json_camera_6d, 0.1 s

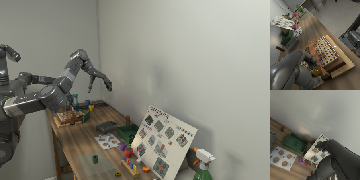R -206 -1 1344, 1 97 25, 93 -10 35, 96, tips 15 -12 123, 21 106 124, 4 106 125, -13 107 122, -28 104 102. L -574 153 1960, 1 97 25, -50 -21 84, 24, tips 15 -26 124, 24 -66 126, 6 -64 125, -10 -43 56, -22 -41 51. Base. Camera 713, -1 -97 -25
{"right": {"position": [-0.206, -0.001, 1.344], "rotation": [-0.369, -0.226, 0.902, 0.930, -0.100, 0.355], "gripper": 0.096, "thumb": [0.015, -0.012, 0.123], "index": [0.021, 0.106, 0.124], "middle": [0.004, 0.106, 0.125], "ring": [-0.013, 0.107, 0.122], "little": [-0.028, 0.104, 0.102]}, "left": {"position": [-0.574, 0.153, 1.960], "rotation": [-0.865, 0.128, -0.486, -0.503, -0.210, 0.839], "gripper": 0.024, "thumb": [0.015, -0.026, 0.124], "index": [0.024, -0.066, 0.126], "middle": [0.006, -0.064, 0.125], "ring": [-0.010, -0.043, 0.056], "little": [-0.022, -0.041, 0.051]}, "base": [0.000, 0.000, 0.000]}

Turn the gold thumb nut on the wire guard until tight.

{"right": {"position": [-0.207, -0.002, 1.343], "rotation": [-0.369, -0.227, 0.901, 0.930, -0.100, 0.355], "gripper": 0.096, "thumb": [0.015, -0.012, 0.123], "index": [0.021, 0.106, 0.124], "middle": [0.004, 0.106, 0.125], "ring": [-0.013, 0.107, 0.122], "little": [-0.028, 0.104, 0.102]}, "left": {"position": [-0.575, 0.153, 1.959], "rotation": [-0.490, 0.215, -0.845, -0.872, -0.112, 0.477], "gripper": 0.035, "thumb": [0.015, -0.020, 0.124], "index": [0.023, -0.074, 0.125], "middle": [0.006, -0.073, 0.125], "ring": [-0.010, -0.042, 0.060], "little": [-0.022, -0.041, 0.053]}, "base": [0.000, 0.000, -0.001]}
